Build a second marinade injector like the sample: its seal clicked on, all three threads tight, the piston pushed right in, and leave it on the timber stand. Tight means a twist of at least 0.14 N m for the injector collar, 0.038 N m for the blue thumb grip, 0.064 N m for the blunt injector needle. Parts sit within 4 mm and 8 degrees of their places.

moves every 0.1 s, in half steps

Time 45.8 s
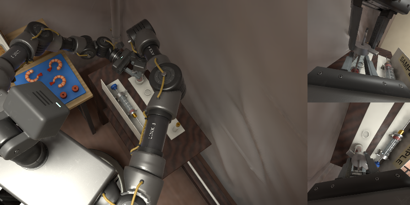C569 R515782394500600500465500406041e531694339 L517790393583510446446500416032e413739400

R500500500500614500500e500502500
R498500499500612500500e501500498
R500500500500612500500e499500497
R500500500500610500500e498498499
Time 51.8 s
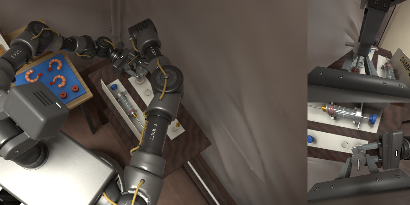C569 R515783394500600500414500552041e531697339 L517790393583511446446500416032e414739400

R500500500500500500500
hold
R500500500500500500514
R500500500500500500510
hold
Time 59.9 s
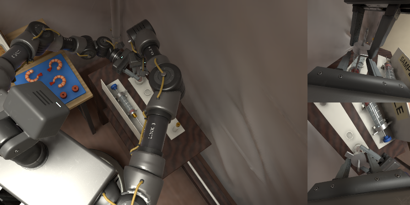C569 R514783394500600500403500476049e531695339 L517790393583510446445500416046e414739400

R501464498500492500500e507466500 L477498514
R501432498500482500500e509438496 L456494527
R502420497500458500500e511424493 L445492534
R502430492500434500500e512436491 L448490532
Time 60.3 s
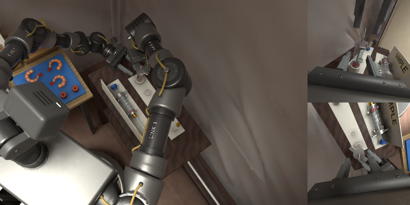C569 R515770394500600500411500455049e533684338 L508789399583510446445500416046e408738402

R512454484500420500500e523444486 L462482524
R520474475500414500500e531456483 L477468514500500500484
R524492468500412500500e534466483 L490456506
R525500466500412500500 L497448501
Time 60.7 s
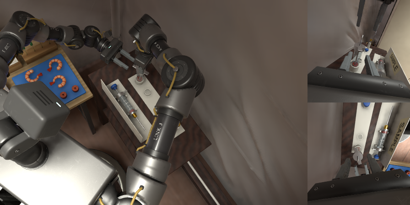C569 R519766388500600500454500411049e539674335 L504782401583510446446500416031e402732405

R526506464500410500500 L508452495
R525504466500410500500 L519466488
R526506464499410502500 L531484479
R528508461500412500500e527472479 L539496474
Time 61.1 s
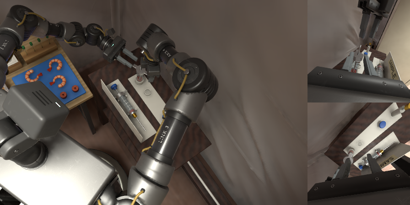C569 R524767381500600500519500402049e546669330 L508776398583510446445500416030e402727408

R532518454500414500500 L541502473
R537528445500414500500e546498474 L540502475
R548548431500412500500e568528468 L534502478
R556562422500414500500e583548459 L526502483
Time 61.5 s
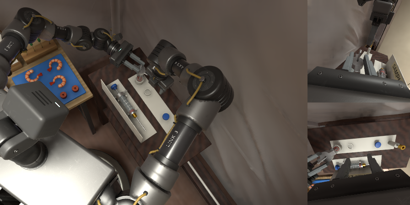C569 R533775368500600500574500432049e556668324 L516776393583510446445500416030e408728406

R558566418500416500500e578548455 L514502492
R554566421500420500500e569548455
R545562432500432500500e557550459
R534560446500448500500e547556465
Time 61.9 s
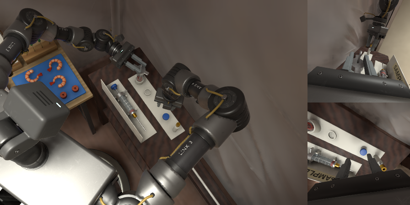C569 R543788353500600500598500479049e571679315 L517776393583510446445500416030e409729406

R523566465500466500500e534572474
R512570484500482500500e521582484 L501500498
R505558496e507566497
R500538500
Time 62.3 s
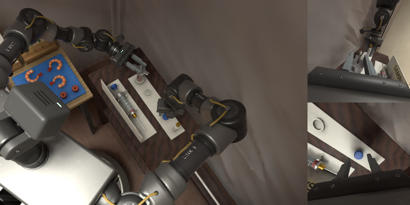C569 R546801349500600500600500491049e576693311 L517777393583510446445500416030e409729406

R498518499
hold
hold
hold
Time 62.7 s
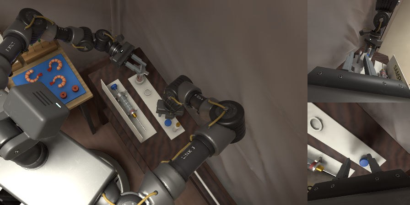C569 R546803349500600500600500491049e576695311 L517776393583510446445500416030e409729406

hold
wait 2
R502498492500472500500
R506498485500444500500e511502490
R509500482500432500500e512504484
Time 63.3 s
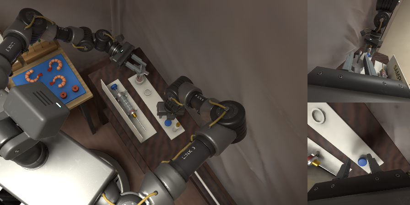C569 R546802348500600500599500511049e576695310 L517776393583510446445500416030e409729406

R507500481500432500500
R507498481500432500500e510496487
R506504478500434500500e514512485
R505508484500446500500
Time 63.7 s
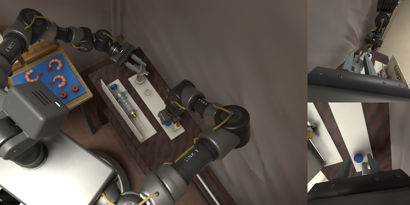C569 R548802344500600500582500557049e579695307 L517776393583510446445500416030e409729406

R503518488500462500500
R503520495500480500500
R501522498500494500460
R500514500500500500460
